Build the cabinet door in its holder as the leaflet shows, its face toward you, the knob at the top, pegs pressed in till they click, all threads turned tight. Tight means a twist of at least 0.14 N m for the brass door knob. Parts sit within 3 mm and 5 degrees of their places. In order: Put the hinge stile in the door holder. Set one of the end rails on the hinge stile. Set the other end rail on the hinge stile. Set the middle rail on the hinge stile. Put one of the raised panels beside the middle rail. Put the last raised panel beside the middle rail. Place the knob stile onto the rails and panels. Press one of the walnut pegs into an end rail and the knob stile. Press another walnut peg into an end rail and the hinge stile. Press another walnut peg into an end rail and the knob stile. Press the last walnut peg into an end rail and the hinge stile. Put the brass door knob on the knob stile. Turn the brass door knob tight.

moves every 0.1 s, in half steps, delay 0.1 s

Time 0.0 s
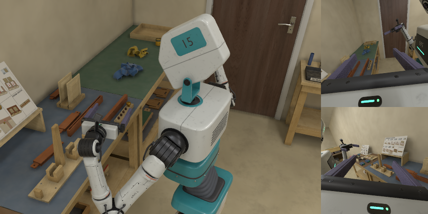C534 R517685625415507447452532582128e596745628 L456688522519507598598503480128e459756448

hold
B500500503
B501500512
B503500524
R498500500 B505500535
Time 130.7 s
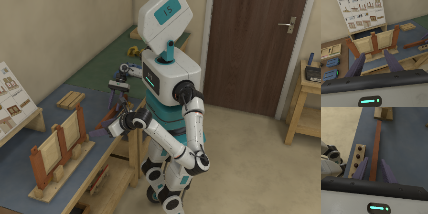C534 R431791663477574437406500534044e519759704 L437713519427553542550500587066e540729488

hold
hold
R500500500
hold
R500500500502500500460
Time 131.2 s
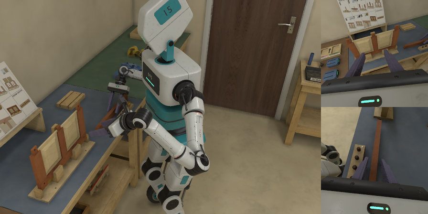C534 R431792662477574437406500534044e519760704 L437713519427553542550500586066e540729488

R500500500502500500460
R500500500500500500460
R500500500500500500466
hold
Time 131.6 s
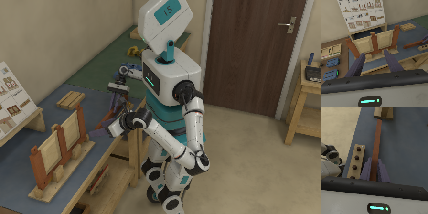C534 R431792662477574437406500534020e519760704 L437713519427553542550500586066e540729488

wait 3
R500482500498500500500
R496464498496502500500
R483448488490504497500
R466438478483504494500
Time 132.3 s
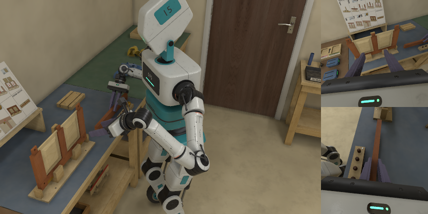C534 R431788662477574436406500535020e518760705 L436713519427553542550500586066e540729488

R446442461479504491500e416524512
R428452447479502491500e397528506
R419462436483502492500e391522499
R419468432485500492500e394516491
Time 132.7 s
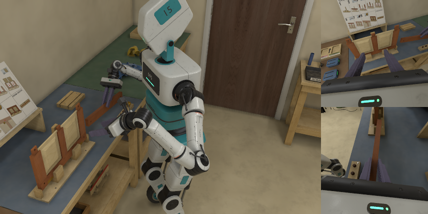C534 R419776654479565427408512536020e501764708 L437713519427553542550500587066e540729488

R424464428487500494500e397510486
R430458425487498494500e400504480
R437452422489498495500e400498474
R441448420491498495500e403492468
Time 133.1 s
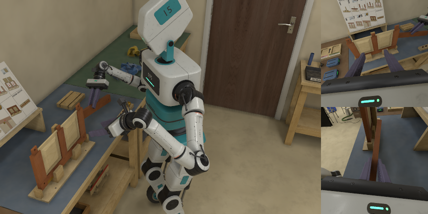C534 R403768638484559421408521534020e477766705 L436713519427553542550500587066e540729488

R445444419492496497500e406488461
R450444415492494497500
R456444414494494497500
R458442414494496497500
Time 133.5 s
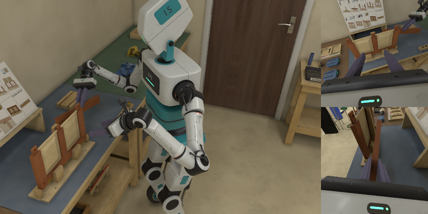C534 R390756620490555417408527529020e455763697 L436713519427553542550500587066e540729488

R462442413496496498500e425472437
R468442410498494500500e428466429
R473442406500492500500e434460430
R477442407500494500500e440454428
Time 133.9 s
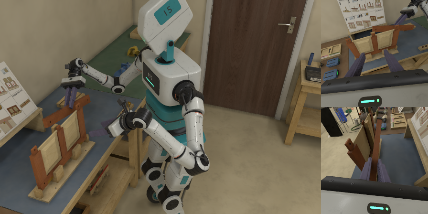C534 R382744601495554416408529524020e437756684 L436713519427553542550500587066e540729488

R481442407502494502500e446452427
R485442406504494502500e452448426
R491442404506496503500e459442425
R497444403507496505500e467438424
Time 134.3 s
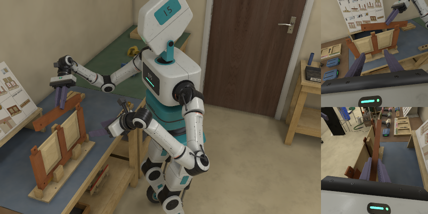C534 R377730578500557418406529520020e422740664 L436713519427553542550500587066e540729488

R505446404509498507500e475436424
R513448405511500511500e483436425
R526448417516502514500
R537452430518504516500
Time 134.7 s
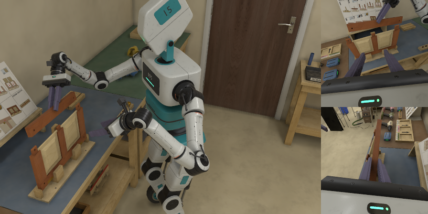C534 R378720561498563422405523521020e418729652 L436713519427553542550500587066e540729488

R537474446520510520500
R527502463517512522500
R513520479512510518500
R503524492507506509500
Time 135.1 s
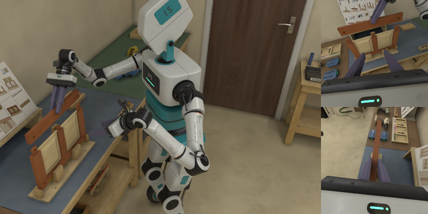C534 R385715548483573434405505530020e418720641 L437713519427553542550500587066e540729488

R500516498
R502506500500500502500
hold
R500498500500500500500
